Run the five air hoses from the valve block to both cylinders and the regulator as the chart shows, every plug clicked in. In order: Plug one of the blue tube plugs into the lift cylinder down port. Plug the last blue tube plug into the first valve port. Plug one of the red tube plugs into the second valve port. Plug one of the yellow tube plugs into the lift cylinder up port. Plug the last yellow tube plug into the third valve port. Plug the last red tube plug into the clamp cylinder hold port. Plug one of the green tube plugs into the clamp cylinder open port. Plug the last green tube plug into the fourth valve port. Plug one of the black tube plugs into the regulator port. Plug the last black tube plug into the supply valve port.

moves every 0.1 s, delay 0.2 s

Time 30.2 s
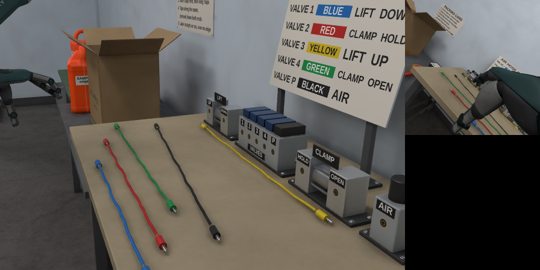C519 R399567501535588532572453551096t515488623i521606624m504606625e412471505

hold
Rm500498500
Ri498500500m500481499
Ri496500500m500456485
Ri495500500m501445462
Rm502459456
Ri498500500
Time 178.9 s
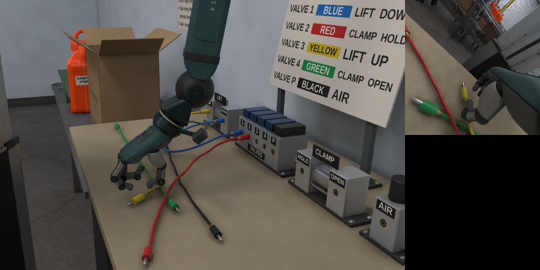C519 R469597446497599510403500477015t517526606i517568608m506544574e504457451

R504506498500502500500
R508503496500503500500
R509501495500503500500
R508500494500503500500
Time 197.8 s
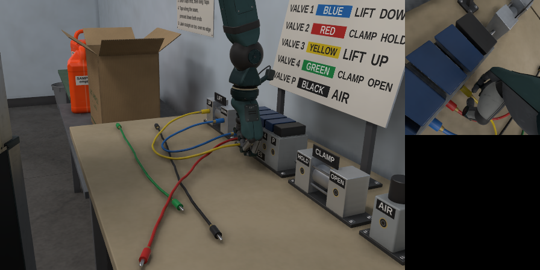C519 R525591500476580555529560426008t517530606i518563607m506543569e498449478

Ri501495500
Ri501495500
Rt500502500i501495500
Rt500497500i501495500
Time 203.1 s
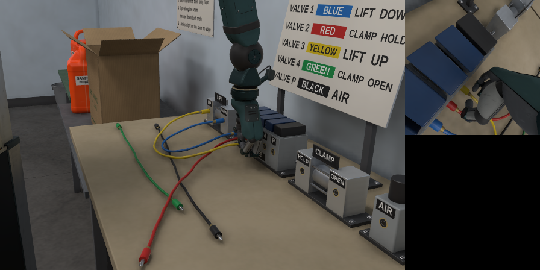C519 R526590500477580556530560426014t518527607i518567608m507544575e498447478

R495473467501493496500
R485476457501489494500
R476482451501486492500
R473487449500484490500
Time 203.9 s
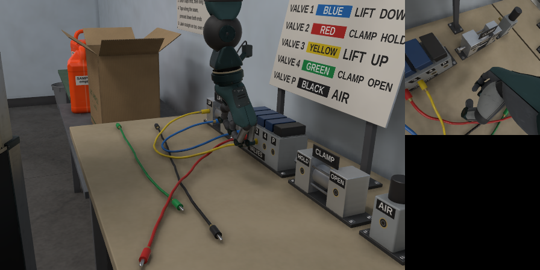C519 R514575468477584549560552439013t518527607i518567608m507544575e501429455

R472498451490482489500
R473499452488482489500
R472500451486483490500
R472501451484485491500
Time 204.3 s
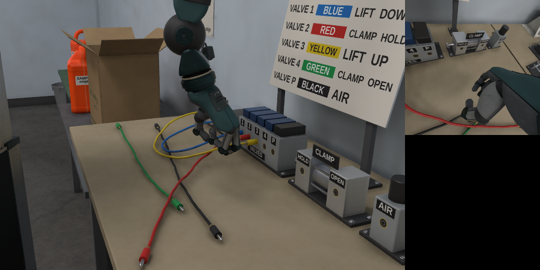C519 R503575448480592534581535453013t518527607i518567608m507544575e502430438

R472501451483487492500
R472502451482488493500
R471505451481491495500
R470507450480493497500
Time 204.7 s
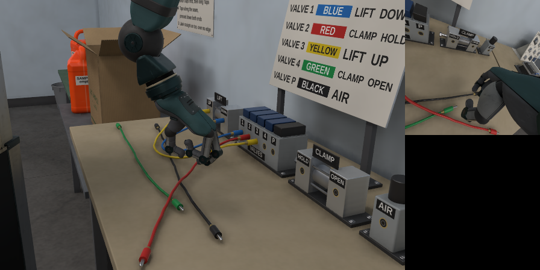C519 R492575427488599509593514466013t518527607i518567608m507544575e500437418

R471511450481496499500
R472515451482498500500
R475519457484500501500
R481520465488501502500
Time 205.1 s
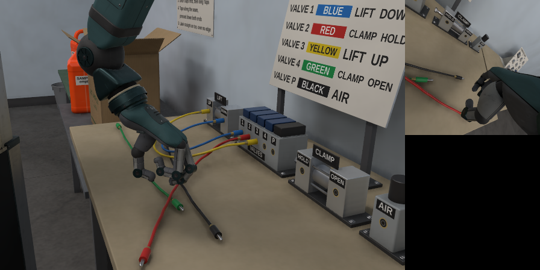C519 R481578407492598481596503472013t518527607i518567608m507544575e491449396

R488521477492501502500
R495519489496499501500
R499514497
hold
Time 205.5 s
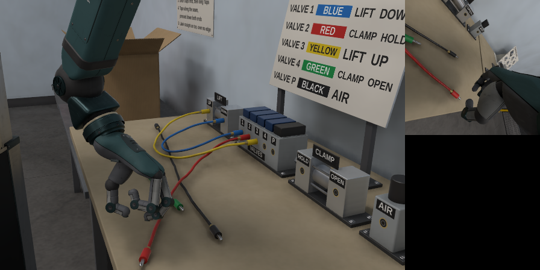C519 R474586394490594467596500471013t518527607i518567608m507544575e483459388

R500501500500500500500
hold
hold
hold
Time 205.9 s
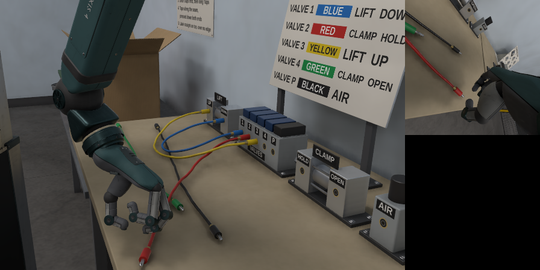C519 R474589394490594466596500472013t518527607i518567608m507544575e483461388

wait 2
R503507500500499500500
R506513501500498500500
R507516501500498500500
R507516501500498500500
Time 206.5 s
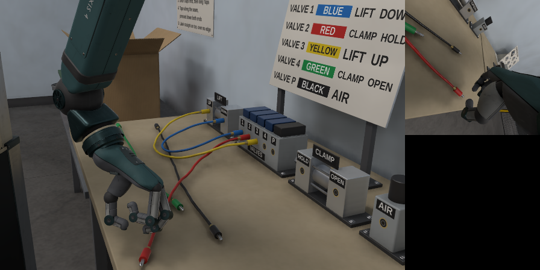C519 R475591394490594466596500473013t518527607i518567608m507544575e484463388

R506515501
R504513501500499500500
R503512500
R502511500
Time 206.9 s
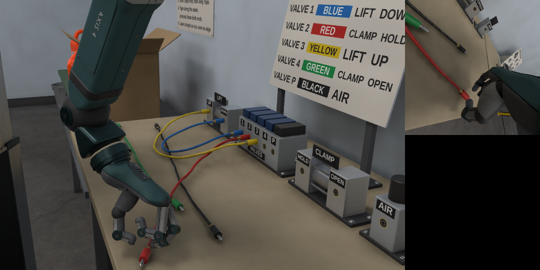C519 R478597394491594466597500475013t518527607i518567608m507544575e484468390

R500509501
R500507500t500504500i500494500
R500505500
R500503500t500504500i500494500
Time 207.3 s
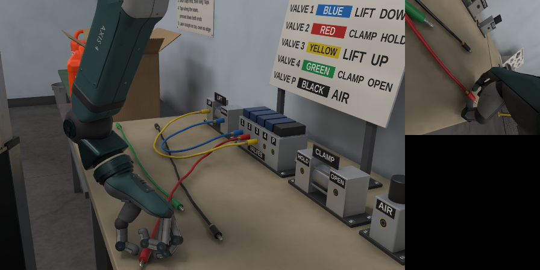C519 R478601394491594466597500475013t518528607i518567608m507544575e484471391

Ri501495500
Rt500502500i501495501
Rt500502500i500496501
Rt500501498i500498499m500500499
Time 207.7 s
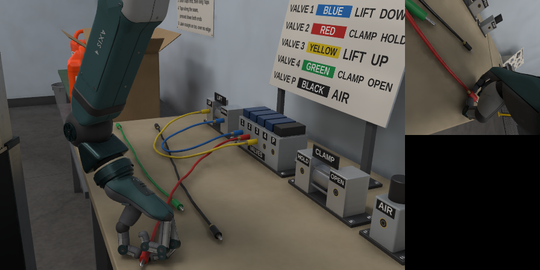C519 R478602394491594466597500475005t517532607i518559607m507544575e484472391

Rt501510494i501491494m500500497
Rt502517490i503485490
Rt503518490i504483489m500500497
Rt502518491i504481489m500500497
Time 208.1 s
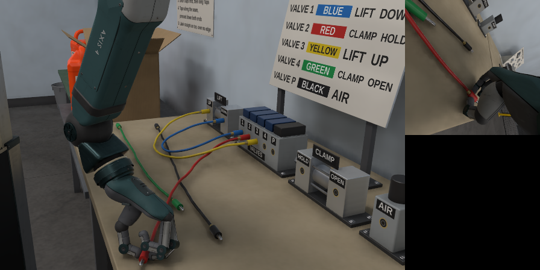C519 R478602394491594466597500475002t518534605i519558607m507544573e484472391

Rm500500497
Rm500500497
Rm500500497
R499500500
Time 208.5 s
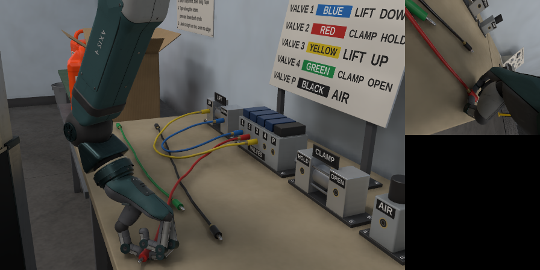C519 R478602394491594466597500475001t518535605i518557607m507544569e484472391

R500493500499499500500i504481487m500500497
R501483500499498501500
R505473504498493503500t502514492i504484489m500500497
R511467510497487506500t501510495i502488492m500500497
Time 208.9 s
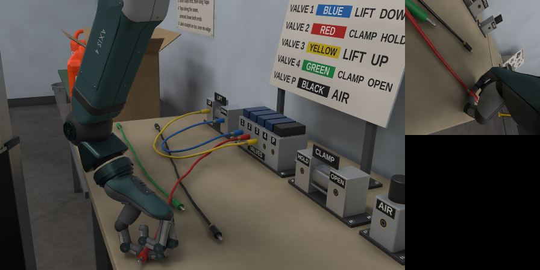C519 R479600394492593465597500476001t518535605i519557608m507544566e485469391

R519466517496480509500t501507497i502491494
R525468522495475511500t501509496i502489493m500501498
R528475525495472511500t501511495i500487491
R529482527494471511500t502513494i500485490m500501500
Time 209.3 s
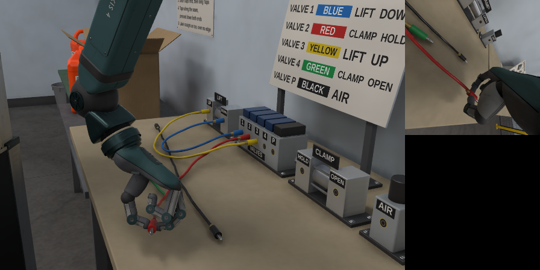C519 R484587399491591459600509497001t518535605i521557608m507544562e492452399

R529488528494471510500t503515492i499484488
R530491529494471510500t503517491i503482487
R530494529493471510500
R530496529493470510500
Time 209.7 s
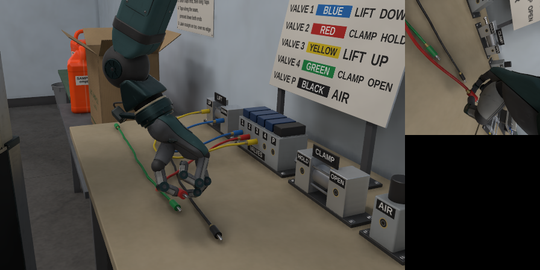C519 R496580409497585448590525535002t518535605i519557608m507545562e499441415

R529498529493470510500t503518490i505481486
R530499529493471509500
R530501530493471509500
R531501530493470509500
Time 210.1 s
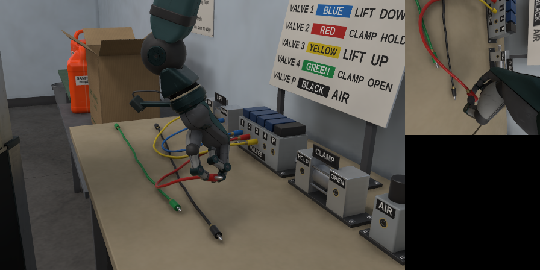C519 R508578420509579440563542565002t518535605i518557608m507545562e502435429

R532501531493470509500
R532502531493471508500
R533503532493472508500
R534505533494472507500
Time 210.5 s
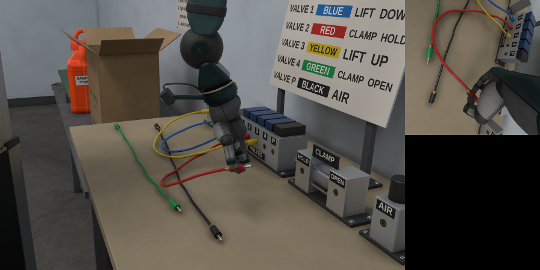C519 R522578431525575439526556579002t518535605i518557608m507545562e503433442

R536509533494473507500
R535513532495475506500
R531518526496480505500
R524521518497486504500
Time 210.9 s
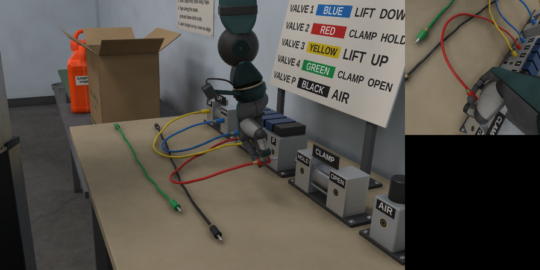C519 R537581444541573445488564576002t519535605i518557608m507545562e504439452

R517521511498492502500t501517491
R511517506499496500500
R505509503
R501503502500500500500t501514494i504484488
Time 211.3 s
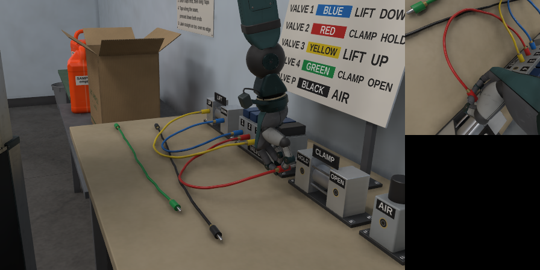C519 R546589451547573450472565570002t518535605i518557608m507545562e504449455

Rt501510496i503487491m500500499
Rt500506498i502490493
hold
Rm500500501
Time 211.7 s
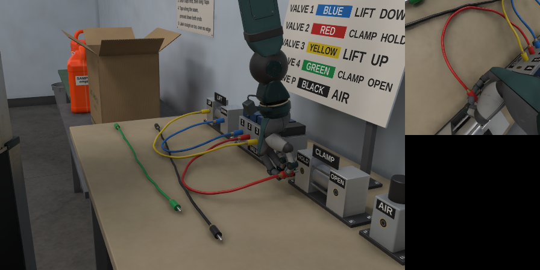C519 R547591452547573451471565570002t518534606i518557608m507545562e504450455

hold
hold
hold
hold
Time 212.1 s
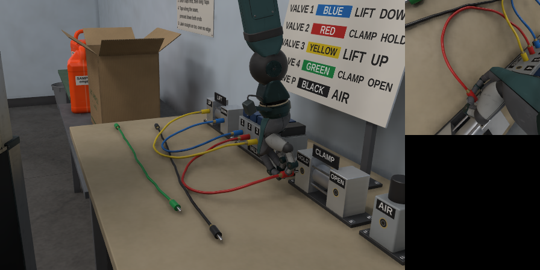C519 R547591452547573451472565570003t518534606i518557608m507545562e504450455

hold
R502500501500500503500
R504499503500501506500
R506499503
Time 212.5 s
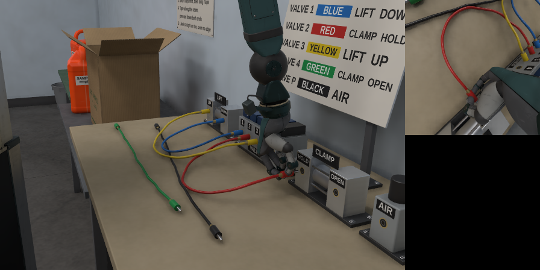C519 R547591452547573451471565570003t518534606i519557607m507545562e504450455

R505500503
R504500502
R504499502500500500500
R504500501
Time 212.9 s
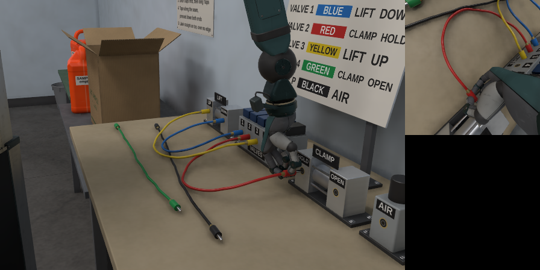C519 R549591453543575450469564570003t518534606i519557607m507545562e504451456

R503500501
hold
hold
R501500500t500510496i503488492
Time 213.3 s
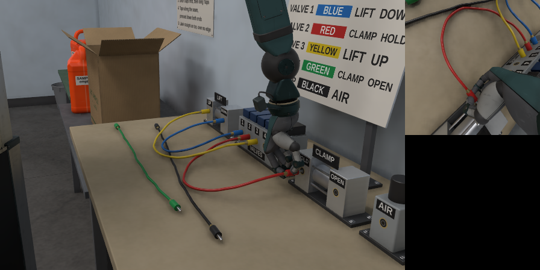C519 R550591454542575450469564570003t518533606i519557607m507545562e504452456

Rt500512495i503487491
Rt500514493i503485489
Rt501516492i504484488
Rt501518491i504482486
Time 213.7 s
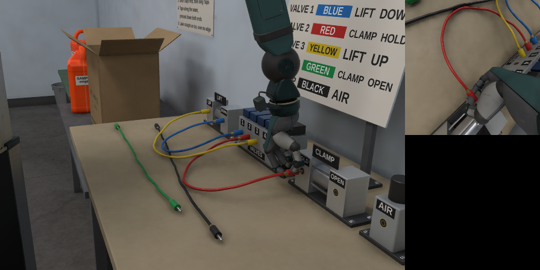C519 R550591454543575450469564570003t518534606i519557607m507545562e504452456

Rt500514494i503485489
Rt501514493i504484488
Rt501516492i504483487
R502500500t501518490i504481485
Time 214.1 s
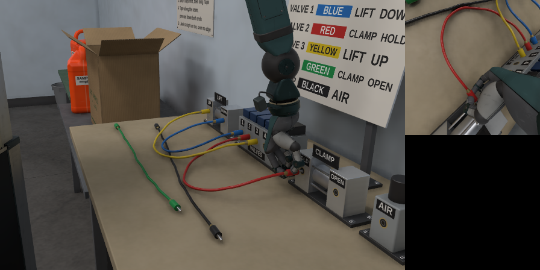C519 R550591454543575450469564570002t518534606i519557607m507545562e504452456

R503500501
R504499501
R506499502i504481485
R508499502
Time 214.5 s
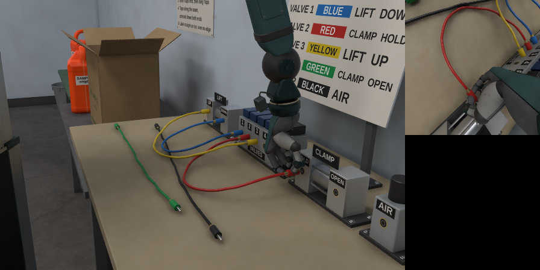C519 R550591454543575450469564570002t519534606i519557607m507545562e504452456

hold
Rt501513494i503485489
R501499500t500505498i501494497
R499499500t500499500i500501500
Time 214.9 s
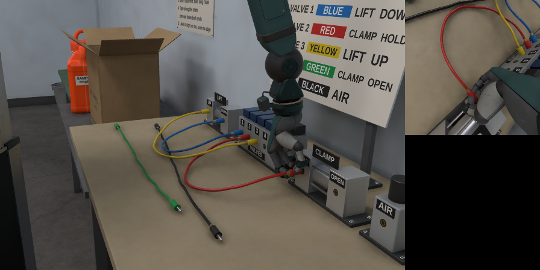C519 R552591454543575450468564570002t518535606i519557607m507545562e504453456

R498500499t500496501i500503500
Rt500495501i500504500
R496500498
R494500498500500499500t500500499
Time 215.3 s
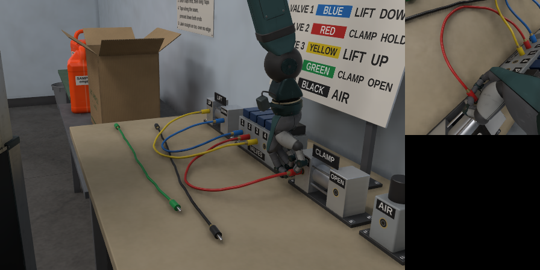C519 R551591454543575450469564570007t519531607i519560608m507545562e504452456

R493500497500501498500t499501499i499503500m500499505
R493500497500501498500m500498507
R493500497t499500500m500498507
R494500497500500499500m499500506
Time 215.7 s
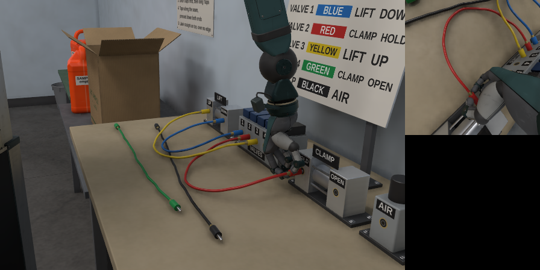C519 R549591453544575450471565570009t518530606i518563608m507544567e504451456

R496500498500500499500m499500505
hold
Rm500500502
Rt500505500i500495500
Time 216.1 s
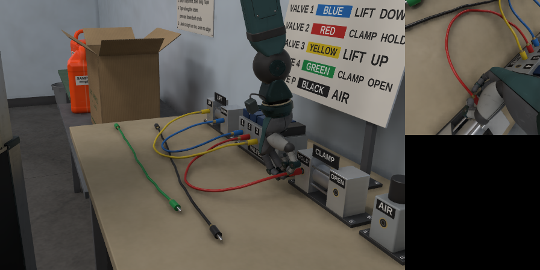C519 R547591452545574450472565571009t517530606i518564608m506543573e504450455

hold
Ri500495500
Ri501495500
Ri501495500
Rt500501500i501495499
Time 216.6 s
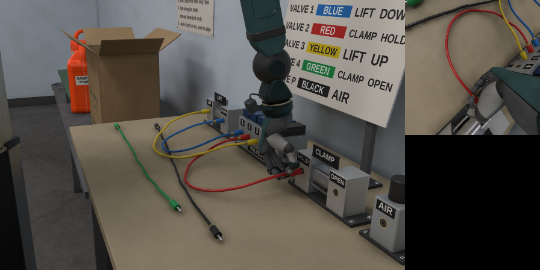C519 R547591452545574450471565571002t518535606i518560608m506543574e504450455

Rt500502500i500495499
Rt500501500i500500499
Rt501506497i501492496m500500499
Rt502514491i503485490m500500497
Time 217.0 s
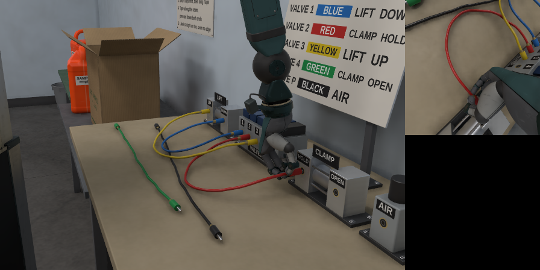C519 R547591452545574450471565571000t517536606i519555608m506543574e504450455

Rt503519487i505480486
Rm500500497
Rt502519488m500500497
Rm500500497
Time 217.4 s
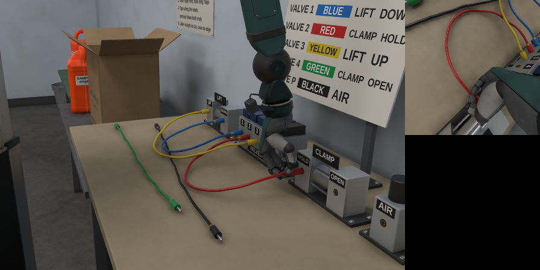C519 R547591452545574450471565571000t518537605i519553607m506543571e504450455

R500499500m500500497
R502499501i504481487m500500497
R505499501
R508499502m500500497
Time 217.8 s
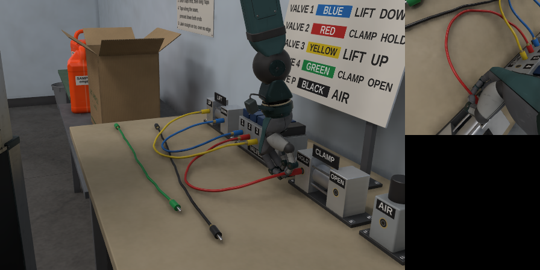C519 R547591452545574450471565571000t518538605i519554607m506543567e504450455

R512498502
R514497503
R516497503t502519488m500501498
R517497503
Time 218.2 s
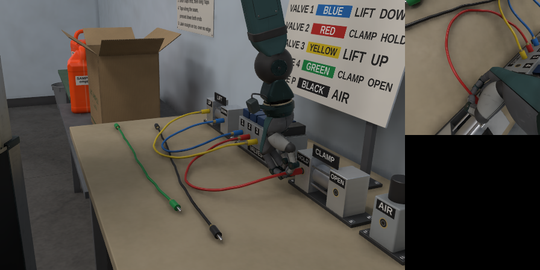C519 R548591452544575450471565571000t518538605i519554607m506543564e504451455

R517497503
R517496503
R515496503
R509498502
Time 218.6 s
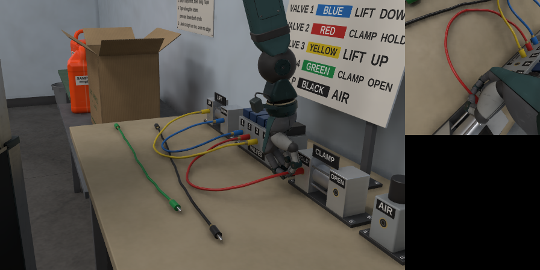C519 R549591453544575450471565570000t518538605i519554607m506544563e504452456

R502499500
R498500499
R495500498500501500500
hold
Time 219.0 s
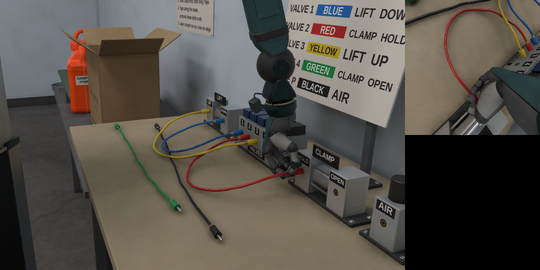C519 R549591453545574450471565570000t518538605i519554607m506544563e504451456

R496500499
hold
hold
R499500500500500500500t503520487m500501500
hold
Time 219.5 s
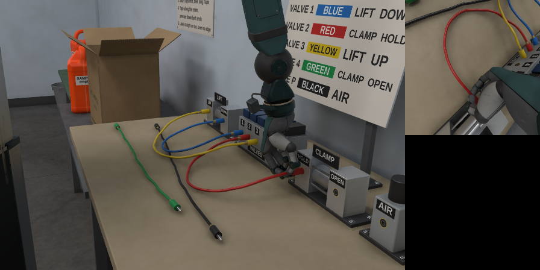C519 R548591452545574450472565571000t518538606i519554608m506544563e504450455

hold
Ri504480485
R500500500
hold
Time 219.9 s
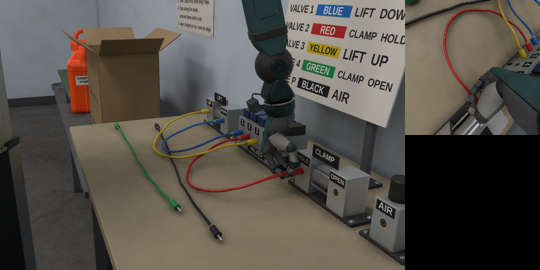C519 R548591452545574450472565571000t518538606i519554608m506545562e504450456

hold
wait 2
R498500499t502517489i503484488m500499501
R497500499t501506496i501495495m500499505
R496500499t500494501i499509499m500499507
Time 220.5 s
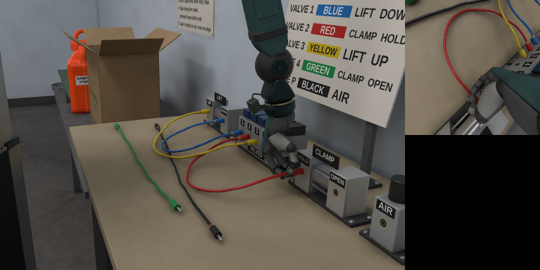C519 R548591452545574450472565571000t518538606i519554608m506545563e504451456

Rt499491500i498512500m500498508
R497500499t500490501i498513500m500500503
Rt500493501i499507501m500500502
Ri500502500m500501504
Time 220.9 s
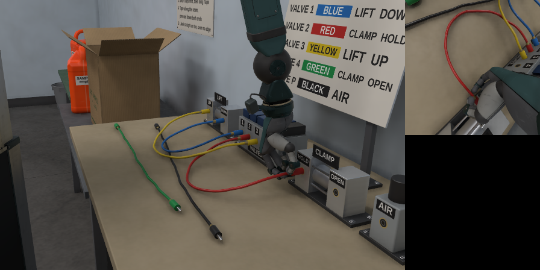C519 R547591452545574450472565571009t517530606i518565607m506543571e504450455

Rt500499500i500499500m500500504
hold
hold
R498495502
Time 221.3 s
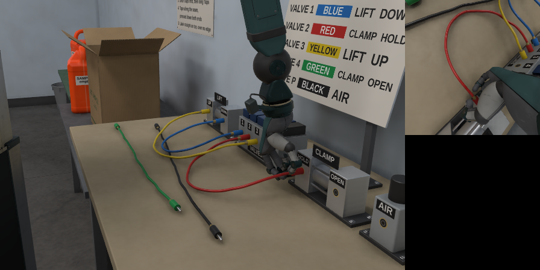C519 R547591452545574450472565571013t518527606i517567608m506544574e504450455

R494489506500499500500
R488480509501502499500
R483473510503507497500
R475471504505514494500
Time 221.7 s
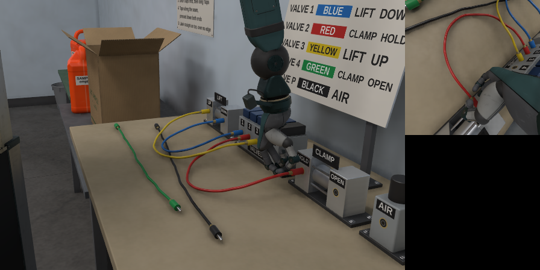C519 R545587454545574450473565571013t518527606i517567608m506543574e504445457

R468475495506520493500
R463482488508525492500
R463489485509527492500
R464494484510528492500
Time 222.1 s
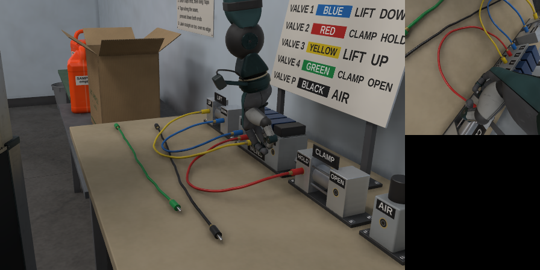C519 R533577453538575445499559580013t518527606i517567608m506543574e502432457

R466496484510527492500
R467498484511527491500
R467499484511527491500
R467500484512527492500
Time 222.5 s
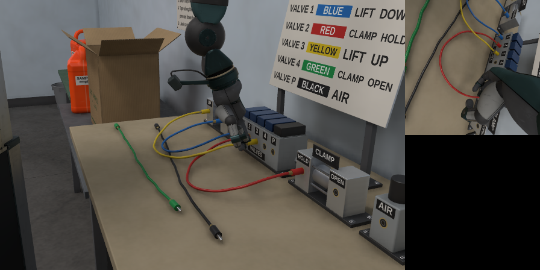C519 R518575447526579444537545581013t518527606i517567608m506543574e502430452

R467501484512526492500
R467503484512526491500
R466505483512526491500
R466509483512526491500
